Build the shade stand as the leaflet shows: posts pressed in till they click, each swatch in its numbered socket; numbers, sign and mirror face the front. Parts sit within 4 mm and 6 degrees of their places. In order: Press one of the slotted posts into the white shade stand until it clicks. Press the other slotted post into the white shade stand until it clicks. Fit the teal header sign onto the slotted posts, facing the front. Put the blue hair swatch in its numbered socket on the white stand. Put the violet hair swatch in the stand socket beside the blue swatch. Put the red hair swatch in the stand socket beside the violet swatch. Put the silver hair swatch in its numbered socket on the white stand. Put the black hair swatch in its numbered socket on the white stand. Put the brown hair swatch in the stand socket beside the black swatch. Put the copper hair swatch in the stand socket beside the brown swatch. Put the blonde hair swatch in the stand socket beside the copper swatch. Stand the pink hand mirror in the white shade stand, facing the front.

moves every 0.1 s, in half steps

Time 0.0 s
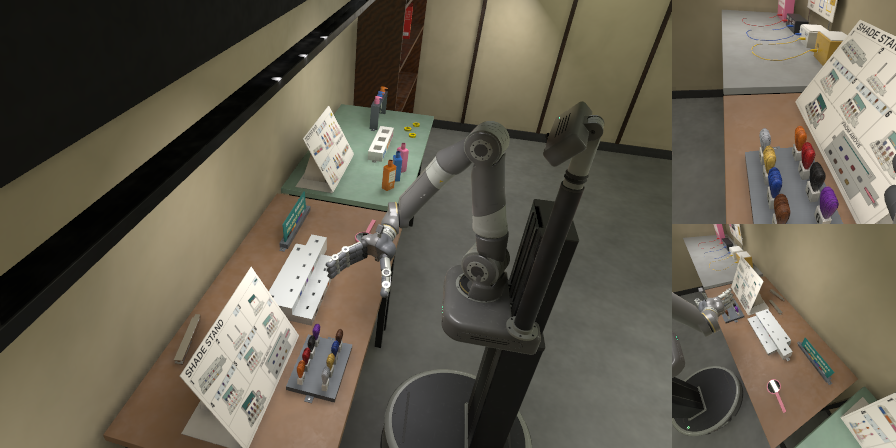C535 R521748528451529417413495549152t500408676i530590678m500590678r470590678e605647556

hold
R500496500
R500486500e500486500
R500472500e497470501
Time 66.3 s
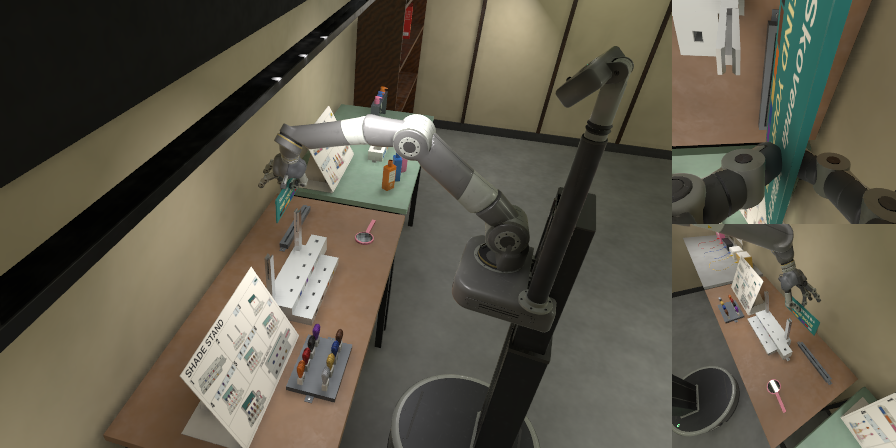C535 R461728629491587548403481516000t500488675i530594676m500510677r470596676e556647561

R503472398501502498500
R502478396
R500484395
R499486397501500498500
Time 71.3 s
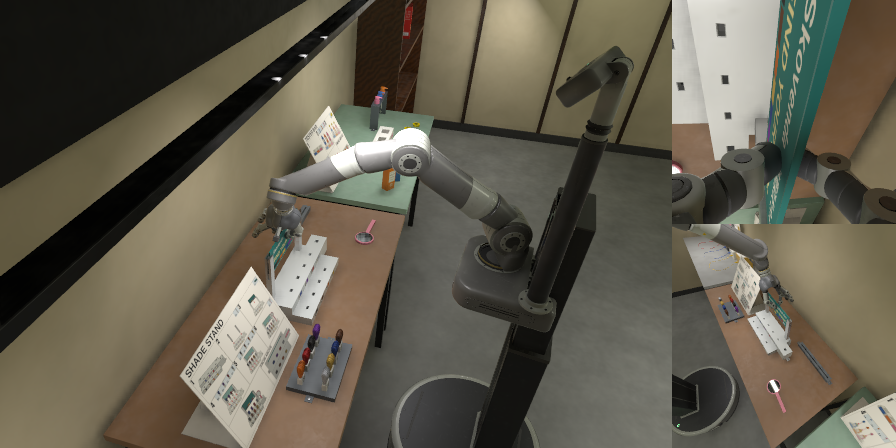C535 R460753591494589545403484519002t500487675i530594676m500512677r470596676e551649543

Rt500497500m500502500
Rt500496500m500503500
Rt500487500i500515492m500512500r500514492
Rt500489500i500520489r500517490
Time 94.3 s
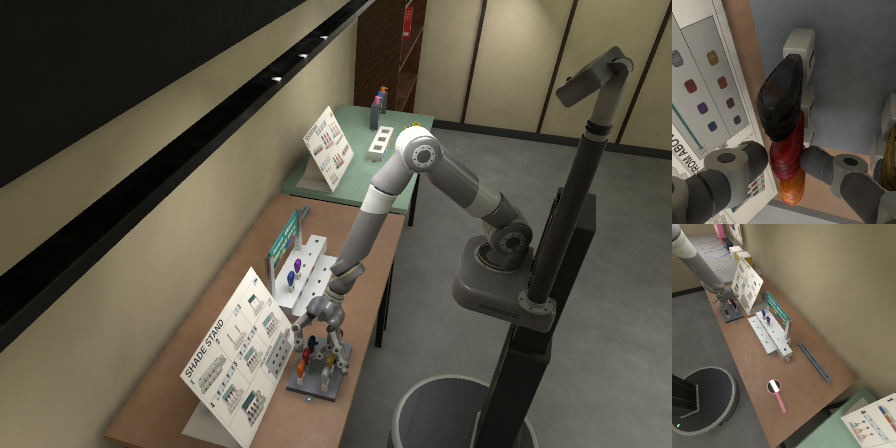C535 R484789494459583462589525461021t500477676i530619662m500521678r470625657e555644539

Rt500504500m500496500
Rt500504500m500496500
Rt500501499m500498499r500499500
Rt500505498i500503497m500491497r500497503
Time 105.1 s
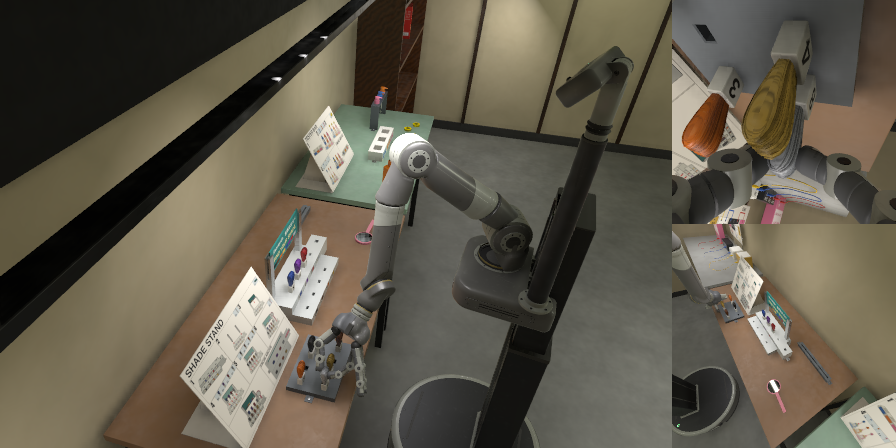C535 R500790478449567446584524451015t500479675i530615665m500517677r470616664e552649537

R500476500i500493505r500492505
R506456500i500492505r500492505
R513434498r500492505
R512418508i500494503r500492505
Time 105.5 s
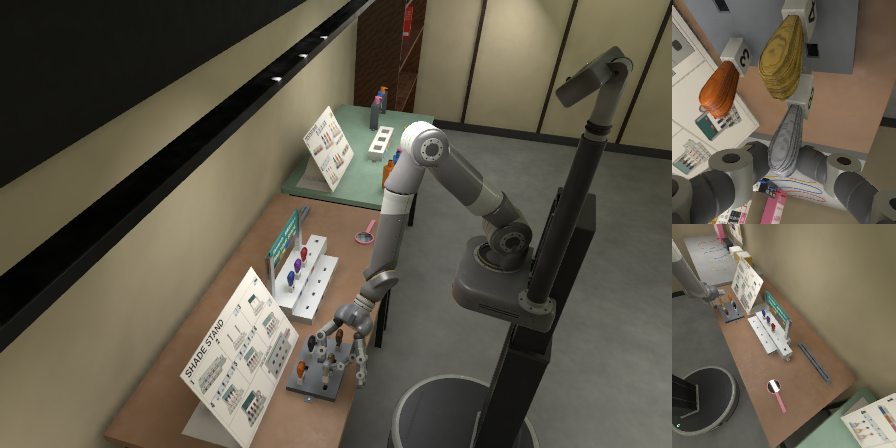C535 R501778478449567446584524451014t500480675i530606671m500517678r470606671e559640538

R505408529i500494504r500492505
R498410552i500493504r500492504
R491418567498498499500
R490428577i500499500
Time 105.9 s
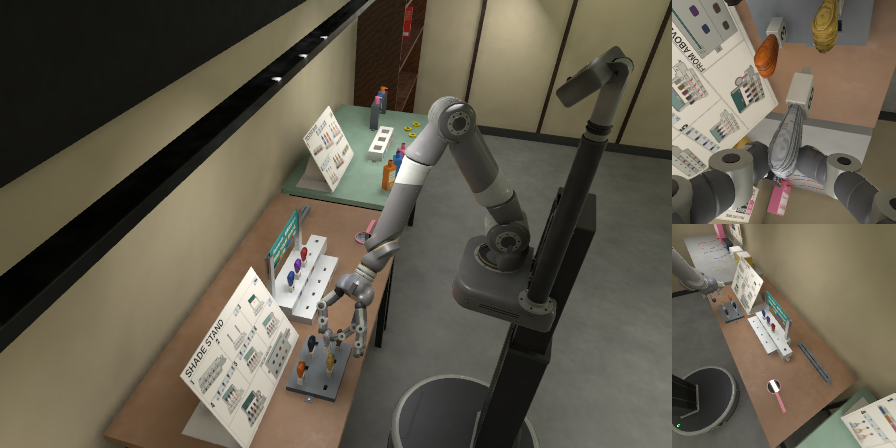C535 R501759490449567446584524451014t500480675i530599675m500517678r470597675e576627548

R490438585499498502500i500499500r500497501
R487446592i500498500
R488454597500498500500i500497501
R487462601i500496501
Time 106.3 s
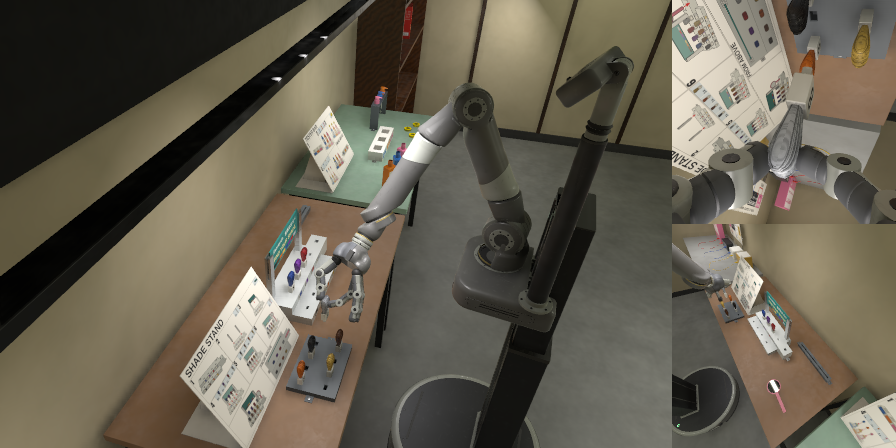C535 R498747510449567446584525452014t500480675i530597675m500517678r470595676e589621558

R488470601500498500500
R488476603
R487480605500498500500
R487484605
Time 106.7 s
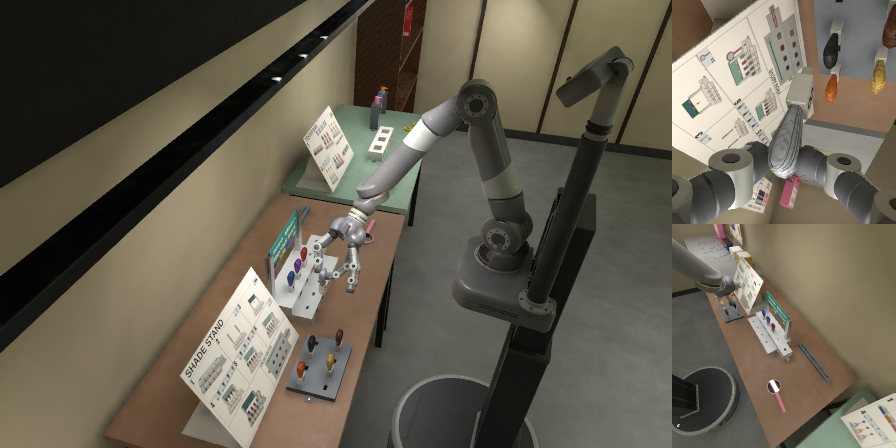C535 R496742531450567445585525453014t500480675i530594676m500517678r470595676e594620563

R487490605
R487494605499498502500
R489500608
R489504608
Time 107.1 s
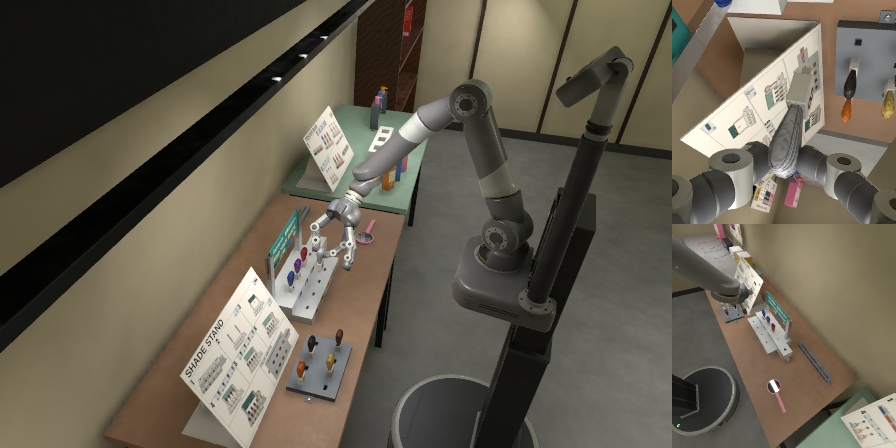C535 R493741557450567445585525454014t500480675i530594676m500517678r470595676e592623571

R487508605e488526551
R488514603502500501500
R488518603
R488524603500498500500
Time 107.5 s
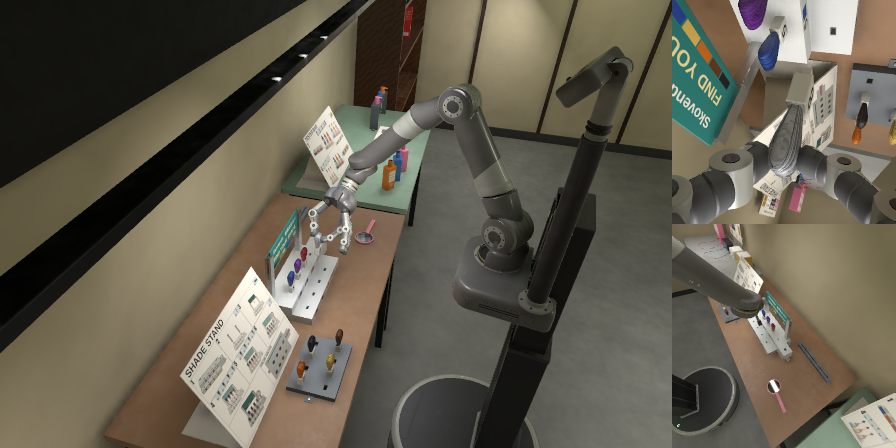C535 R491744581451567445586526455014t500480675i530594676m500517678r470595676e589630582

R488530601
R487538599
R488546595501500503500
R491558587
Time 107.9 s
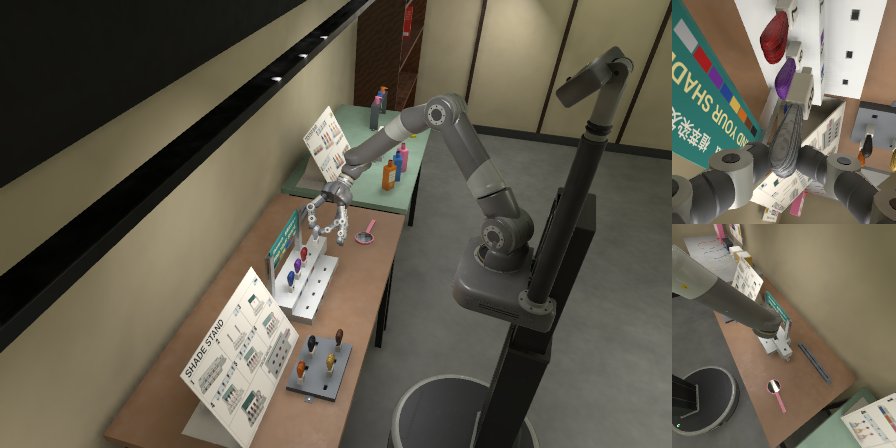C535 R488754603451567444586526456014t500480675i530594676m500517678r470595676e583641595

R491568579
R489574566
R486572550502500501500
R481560534
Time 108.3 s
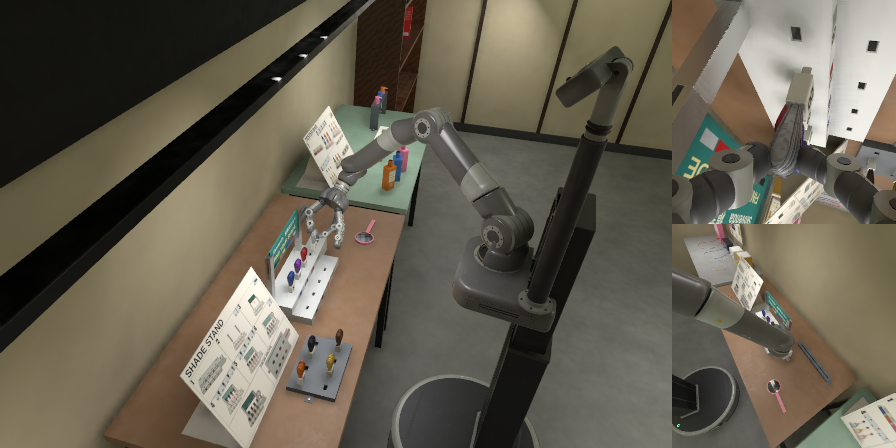C535 R486770616452567444586526457014t500480675i530594676m500517678r470595676e577657606

R476540522
R480520510
R491506503
hold
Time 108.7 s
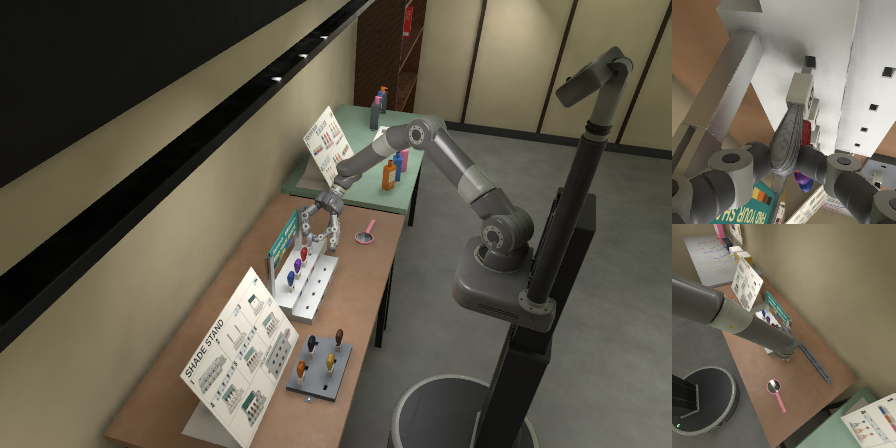C535 R482774618451567444586527457014t500480675i530594676m500517678r470595676e574664608

hold
R504502501501500503500
R503506503503500505500
R503512503e507506511
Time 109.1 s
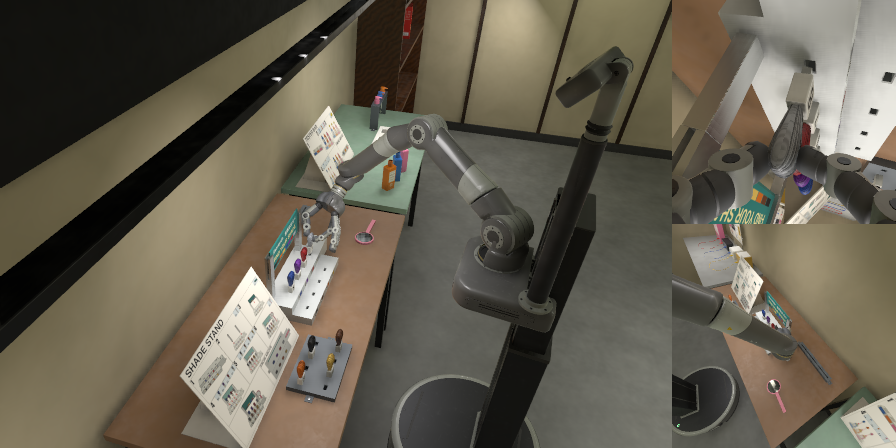C535 R483775619450567445586529457014t500480675i530594676m500517678r470595676e574664608

R502516501
R500518500
R498516499
R501510498
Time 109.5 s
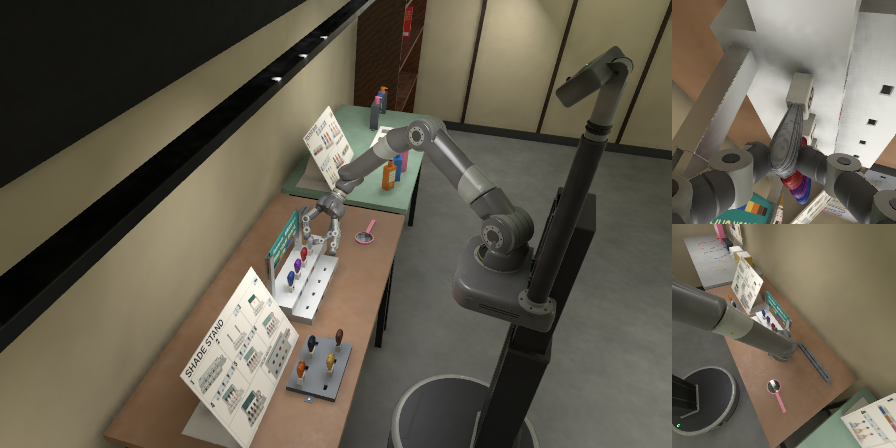C535 R483779619450567445586529457014t500480675i530594676m500517678r470595676e574666610

hold
R500500500
R500500500
Rt500507498m500487495
Rt500502499m500496498
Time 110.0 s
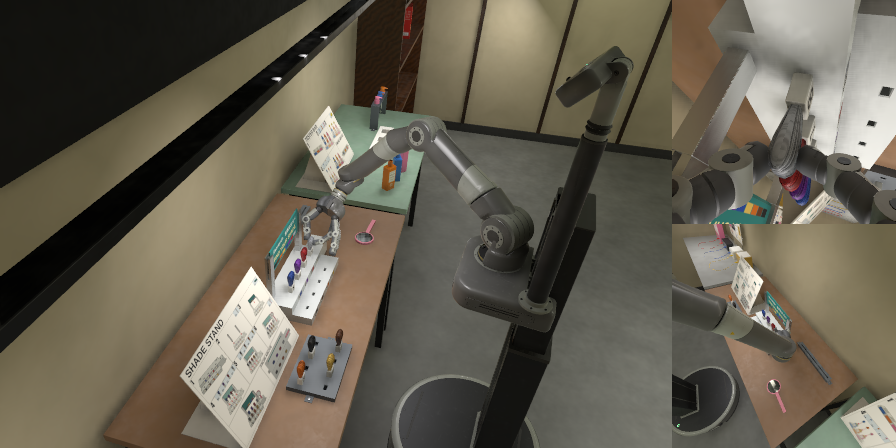C535 R483779619450567445585529457015t500480675i530594676m500518678r470595676e574666610

Rt500499500m500501500
Rt500498500m500502500
Rt500497500m500503500
Rt500496500m500504500
Rt500495500i500513493m500505500r500514493
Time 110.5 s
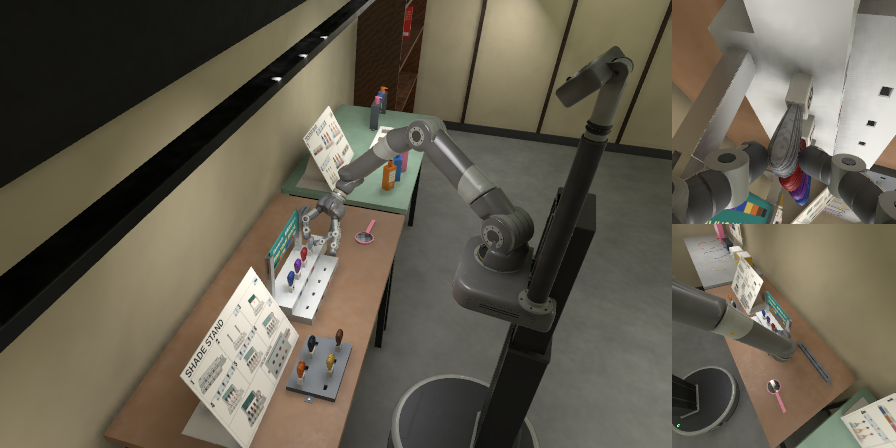C535 R483779619450567445586529457022t500476675i530594676m500521678r470595676e574666610

Rt500497500i500517491r500520489
Ri500521488r500522486
Ri500514491r500516489
R500498500i500511492r500510492
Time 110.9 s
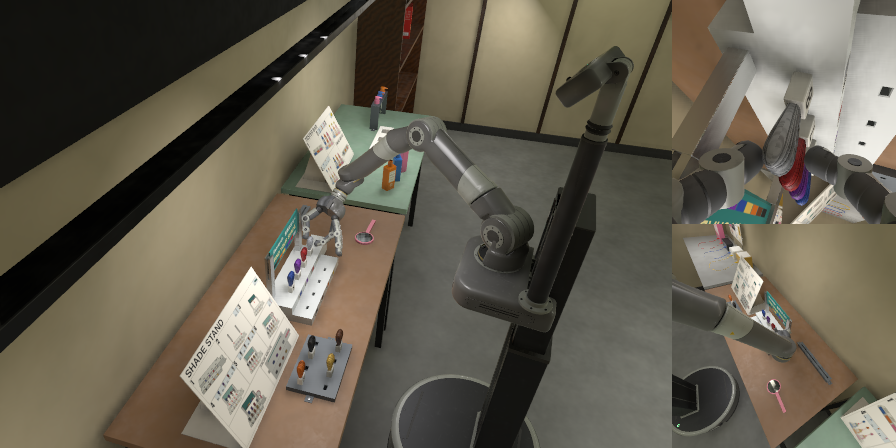C535 R483779619450567445586529457028t500473675i530616664m500525678r470618662e574666610

R503484499i500508493r500506495
R508466496i500506495
R524452485i500504497r500502498
R536448467
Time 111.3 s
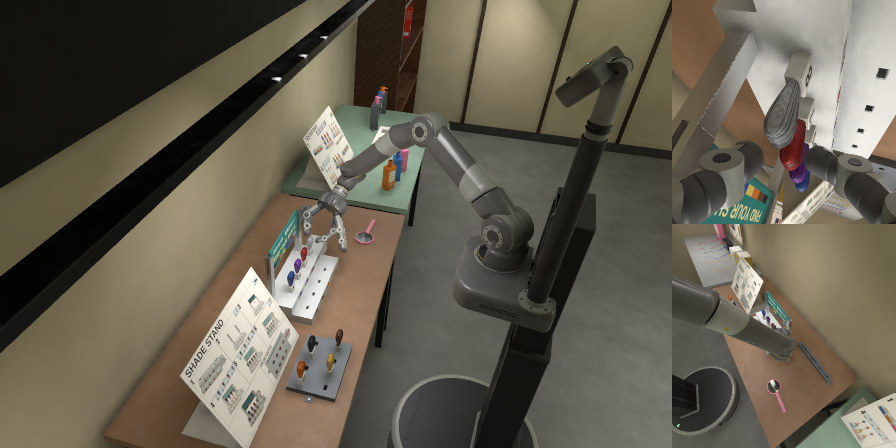C535 R486772617450567445585529457028t500473675i530624657m500525678r470624658e577660608

R528464438503500499500
R512486409503500497500
R502498396504500495500
R499500397506500496500
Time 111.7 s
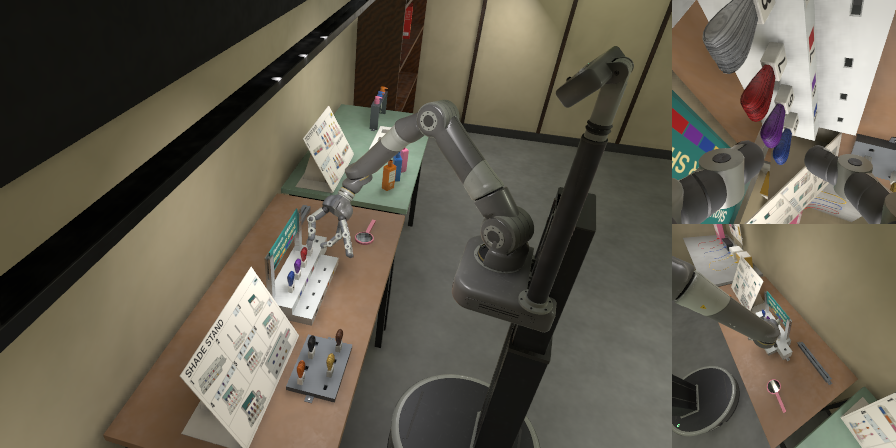C535 R489768599450569447586529457028t500473675i530625657m500525678r470624657e579647598

R501500398506500496500
R501502398506500496500e499468458
R501502398506500496500
R501502398504500495500
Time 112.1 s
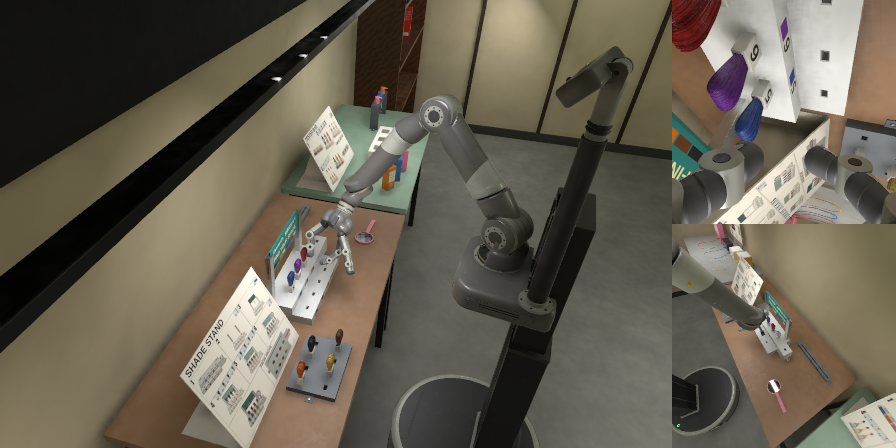C535 R489768577452573450586528458028t500473675i530625657m500525678r470624657e578640588

R501504398504500495500
R499506397506500496500
R499504397506500496500
R501504398506500496500
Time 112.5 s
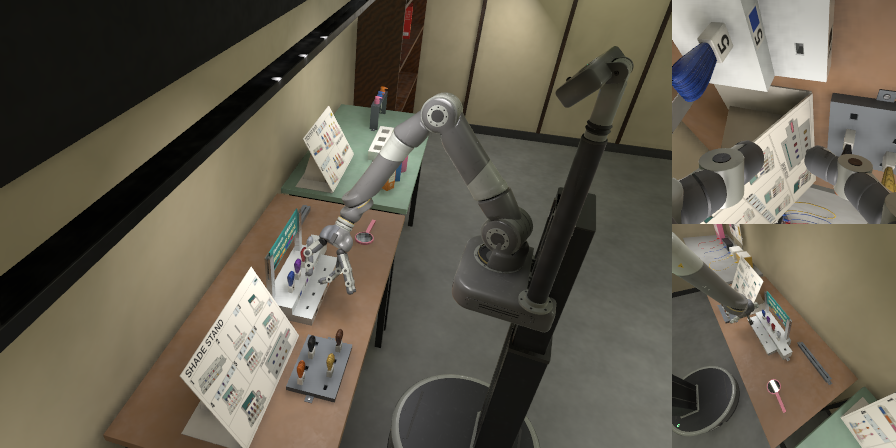C535 R490769553455576453587527459028t500473675i530625657m500525678r470624657e576635578

R501506398506500496500
R501508398506500496500
R501510399505500497500
R501512398505500497500
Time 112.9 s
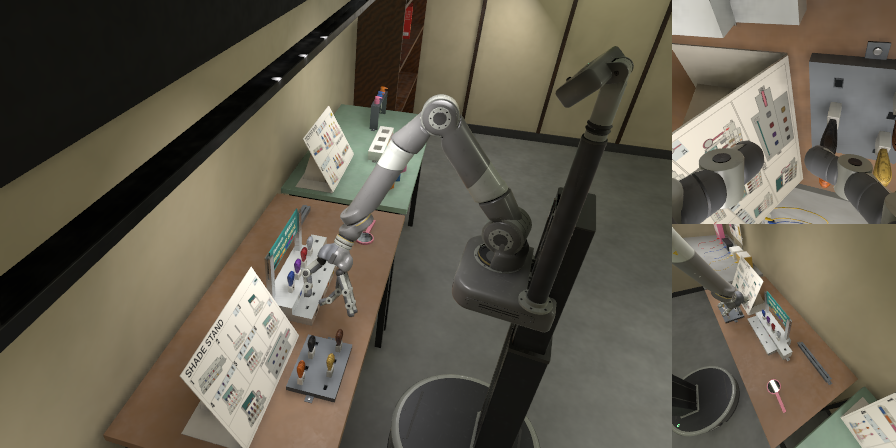C535 R490771531457579457588526460028t500473675i530625657m500525678r470624657e573634569

R503518398506500496500e474512475
R500522403506500496500e467518477
R497532419503500497500e460522468
R494542439503500499500
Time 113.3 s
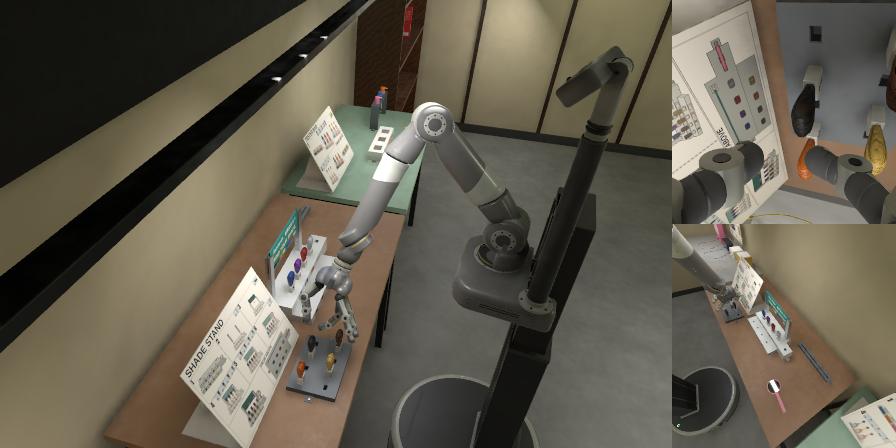C535 R490777510459582460588525460028t500473675i530625657m500525678r470624657e566637563

R493548470503500499500
R489546494
R491540508
R496532505
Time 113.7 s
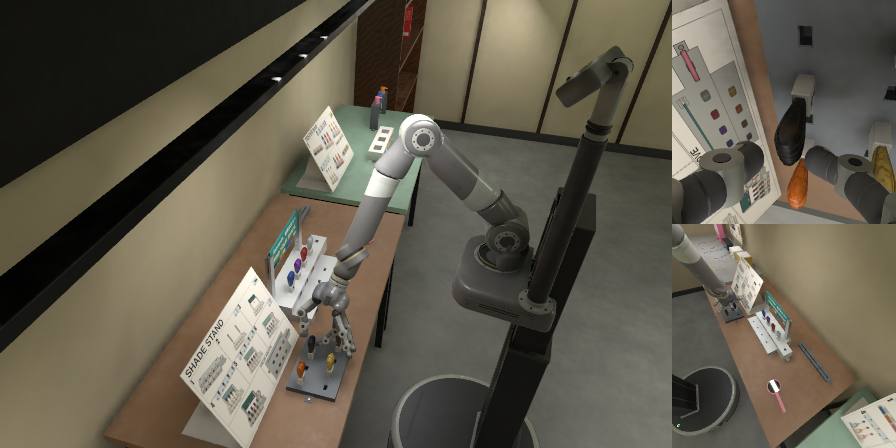C535 R488787506460583460589524461028t500473675i530625657m500525678r470624657e558643555

R498516499
hold
hold
hold
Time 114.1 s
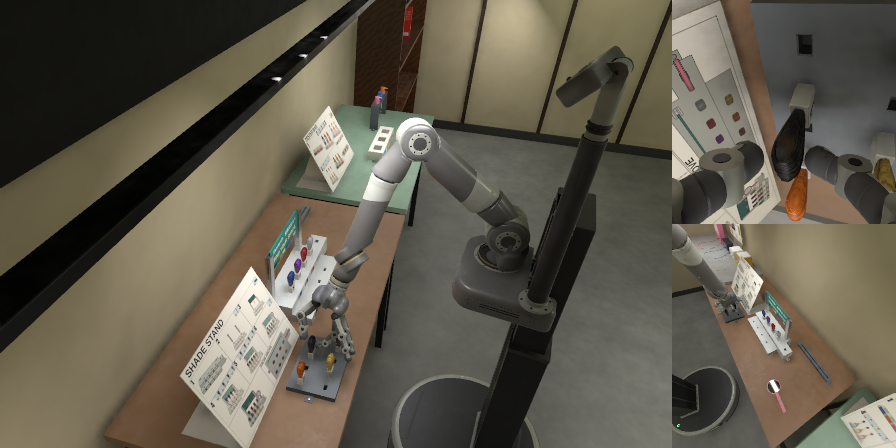C535 R488789506460582460589525461028t500473675i530625657m500525678r470624657e556644553

hold
Rt500504501m500495500
hold
Rt500504500m500495500
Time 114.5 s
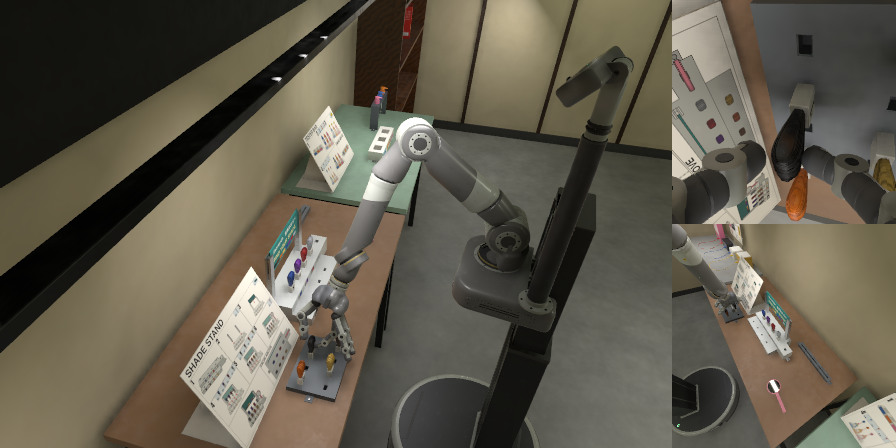C535 R488789506460583461589525461023t500476676i530625657m500522678r470624657e556644553

Rt500505500m500495500
Rt500505500m500495500
Rt500502500m500499500
Rt500503498i500498501m500493497r500499501
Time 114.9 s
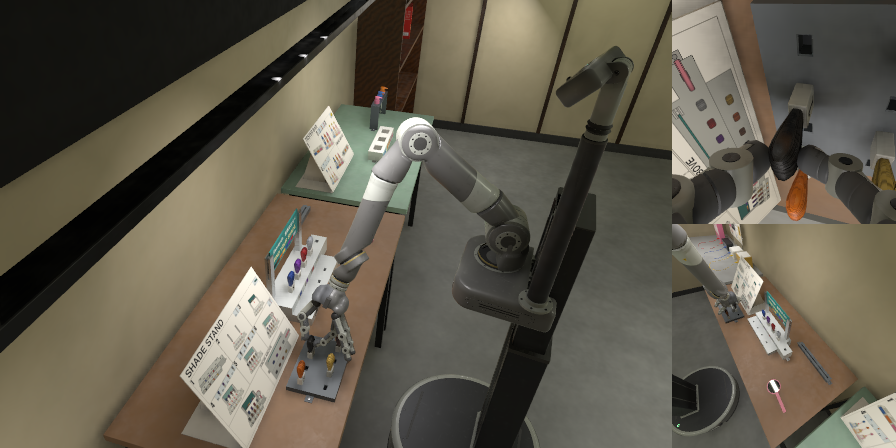C535 R488789506460582461589525461017t500479676i530625657m500519679r470624657e556644553

Rt500507496i500495505m500486494r500494505
Rt500511495i500493506m500482492r500493506
Ri500492506m500483493r500492506
R500492500i500492506r500492506
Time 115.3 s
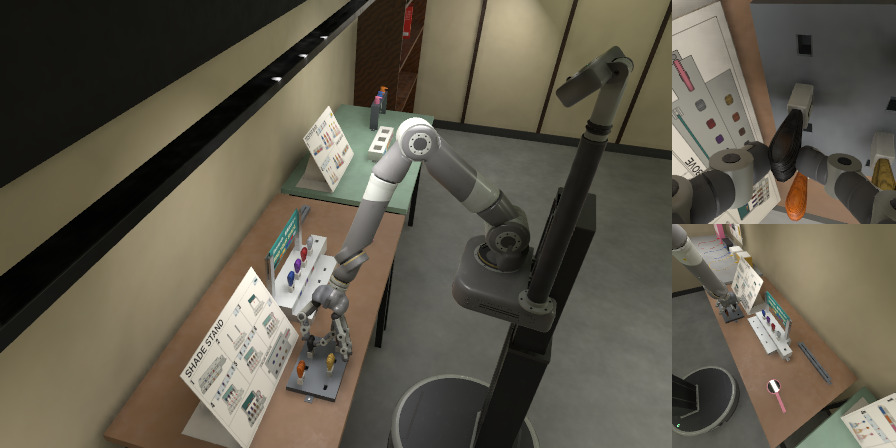C535 R488789506460583461589524461014t500480675i530616664m500517677r470616663e556644553

R500478500i500492506r500492506
R509460499i500492505r500492505
R520444496i500492505r500492505
R532450512t500510497i500492505r500492505
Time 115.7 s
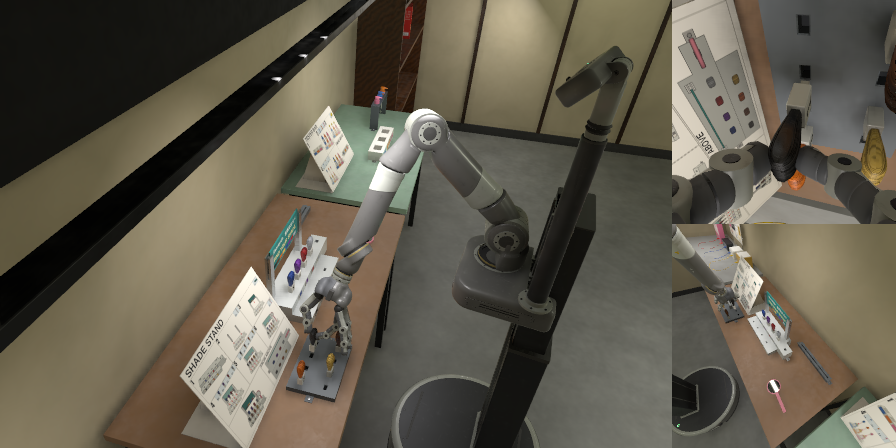C535 R490779506459582461588525461014t500480675i530606670m500517677r470607670e562639556

R539472548i500492505r500492505
R528490576i500492504r500492504e533488553
R507498588498498499500i500495502r500493503e520496542
R492500590499496497500
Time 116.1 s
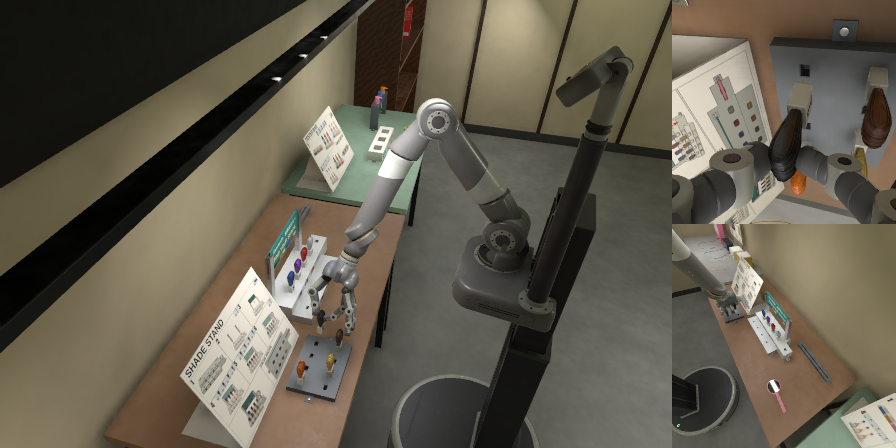C535 R495777523460582460589525461014t500480675i530598675m500518677r470597675e570634565

R481502591i500497501r500497502
R476502595
R473500596
R471502591503498499500
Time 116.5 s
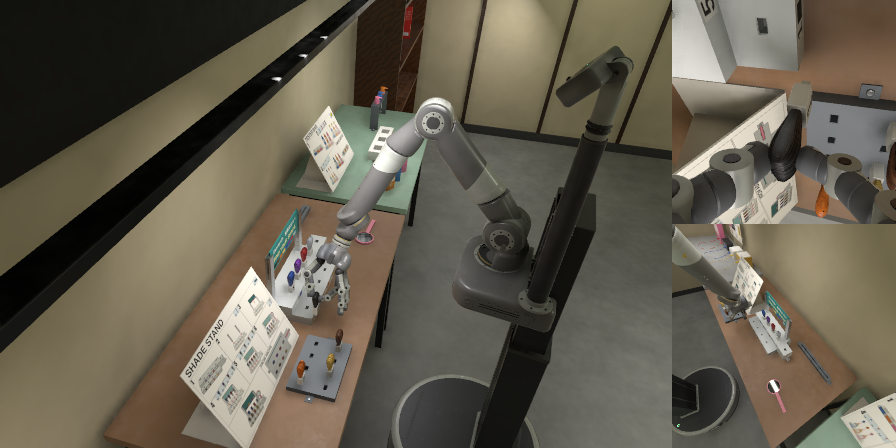C535 R489777544461583460589524462014t500480675i530595676m500518677r470595676e570636569

R469508576
R468514555
R471518531
R479516512
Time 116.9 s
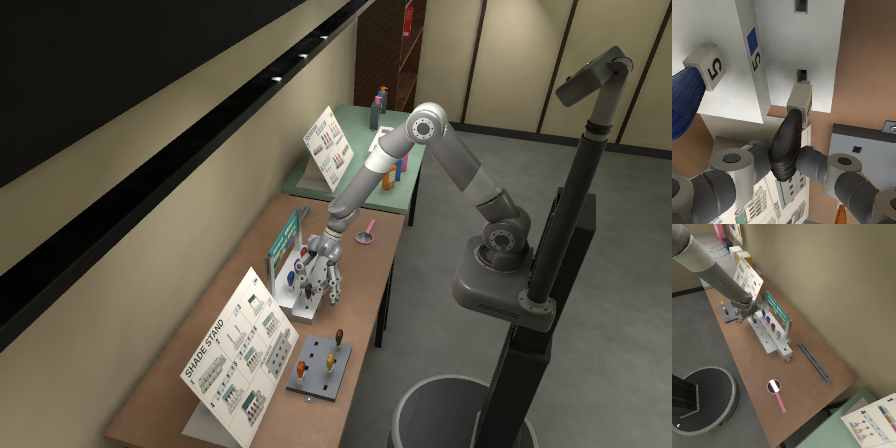C535 R483780555462583460590523463014t500480675i530595676m500518677r470595677e565641572

R489508503
hold
hold
hold
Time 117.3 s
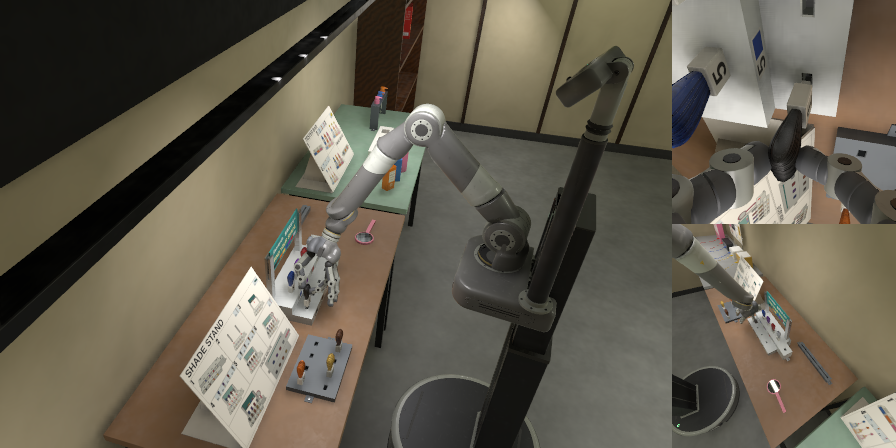C535 R482781555462583460590524463014t500480675i530595676m500518677r470595677e564642572

R502506501499500502500
R504512501499500504500
R502514501
R501516503
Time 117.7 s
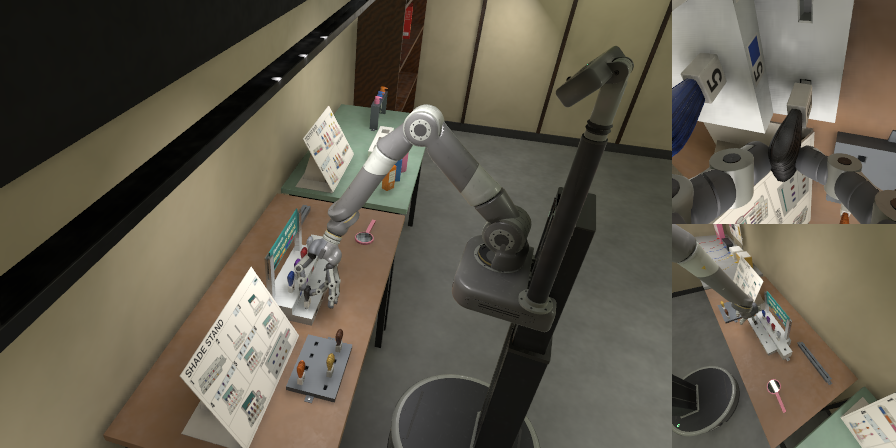C535 R482783555460583460589525463014t500480675i530595676m500518677r470595677e564643574

R500516500
R500514500
R500508500
hold
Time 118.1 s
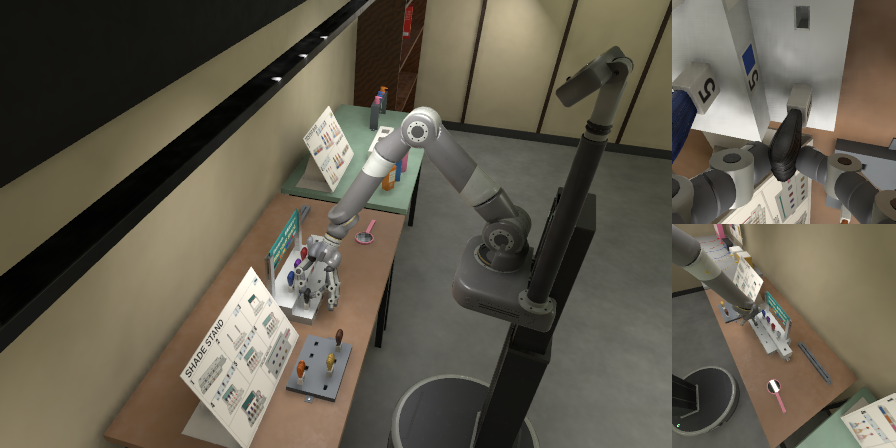C535 R482786555460583460589525463014t500480675i530595676m500518677r470595677e563646576

hold
Rt500507497m500487495
Rt500502499m500496499
Rt500499500m500501500
Rt500498500m500502500
Rt500497500m500503500
Rt500496500m500504500
hold
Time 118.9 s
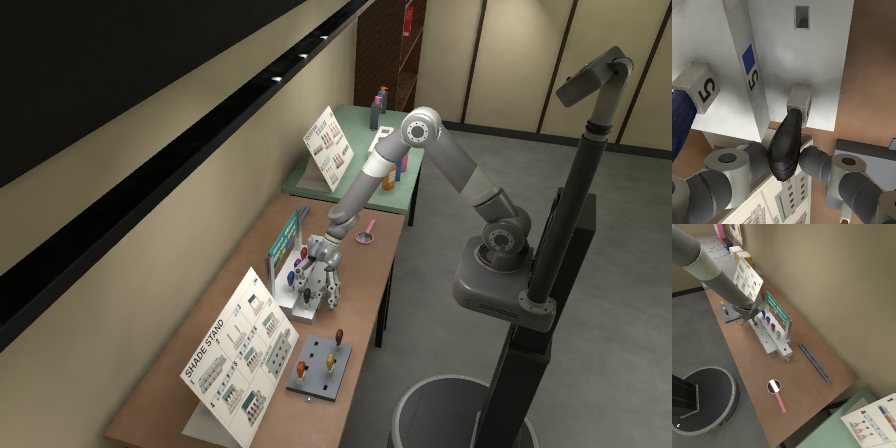C535 R482786555460583460589525463021t500477675i530595676m500521678r470595677e563646576

Rt500497500i500514493m500503500r500514492
Ri500520489r500517491
Rt500498500i500519488r500516490
R500498500i500514489m500501500r500514490
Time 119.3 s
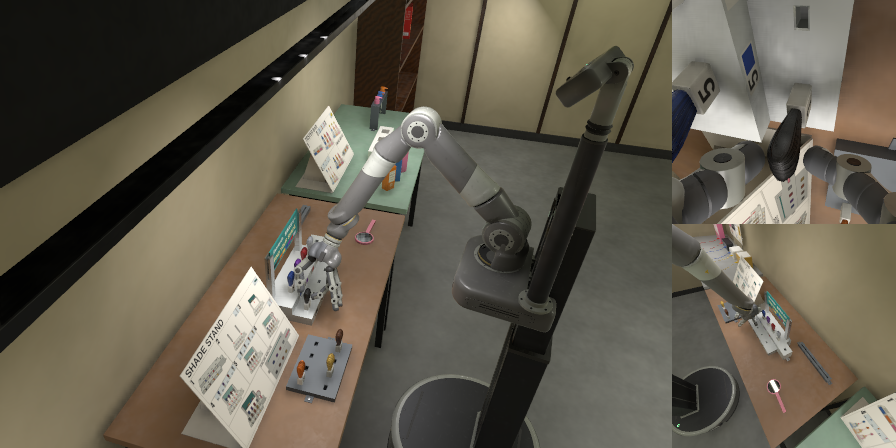C535 R482786555460583460589525463027t500474675i530613666m500524678r470612667e563646576

R503482499i500510492r500511491
R509464497i500507494r500513490
R528450486i500504497
R548448469r500504496
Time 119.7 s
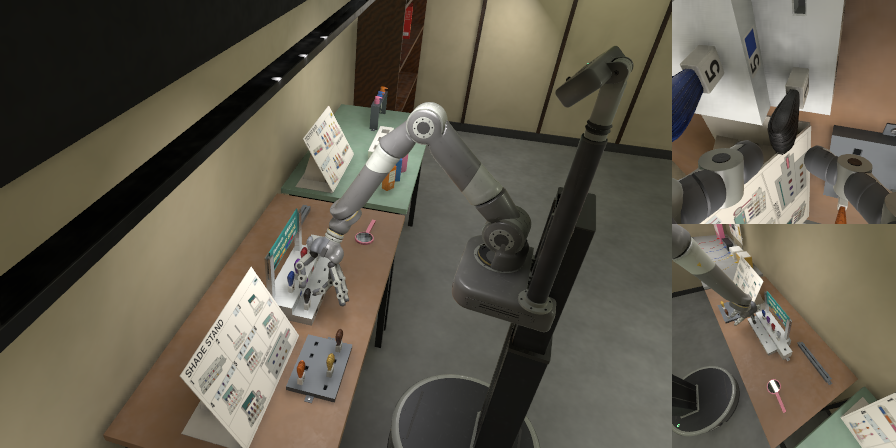C535 R485779554460583460589525463028t500473675i530623658m500525678r470623659e567640573

R554468442496502501500i500501499
R555490419493502502500
R552502410491502503500
R553506408491500503500
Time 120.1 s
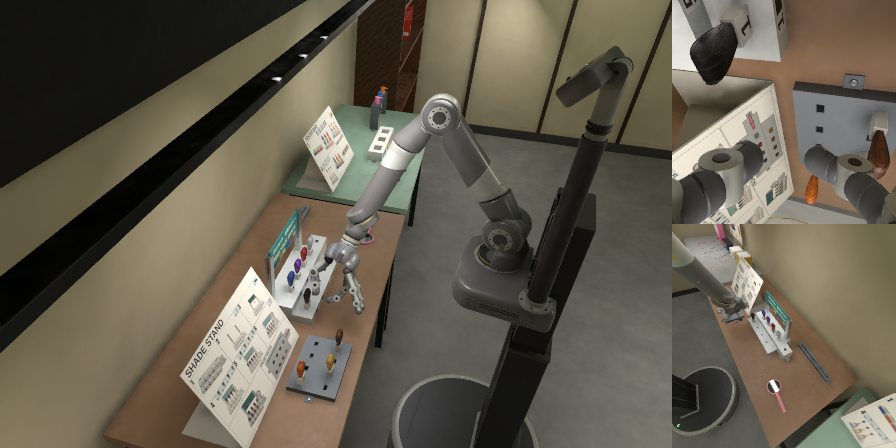C535 R497775537458580457588525460028t500473675i530624657m500525678r470624657e574633572

R551506413491500501500e506502514
R550508417491500501500e497500491
R543514424491500501500e480500464
R537524430493502502500e467508458
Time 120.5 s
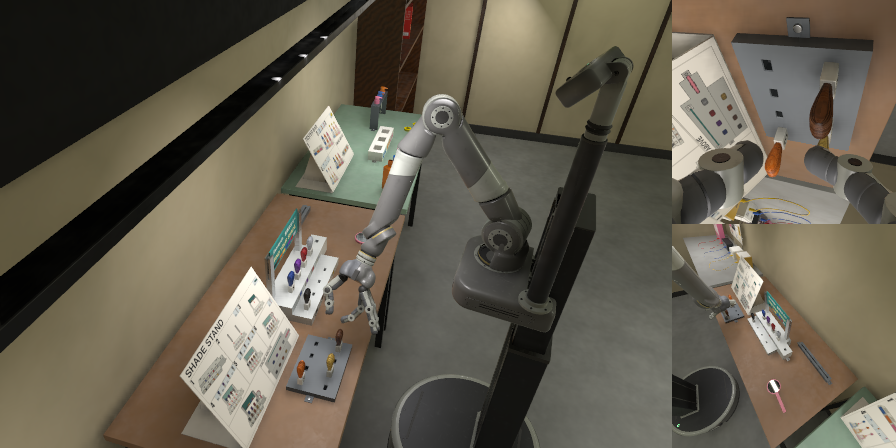C535 R508777519457577452588524458028t500473675i530624657m500525678r470624657e573633569

R518538457
R497548491
R492546506
R496538505
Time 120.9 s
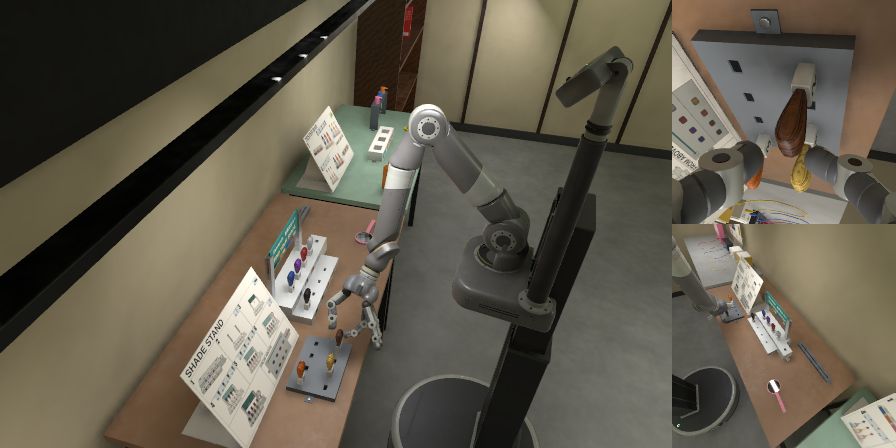C535 R509786514456576451587523457028t500473675i530624657m500525678r470624657e564640566

R500522500
R501508498
hold
hold
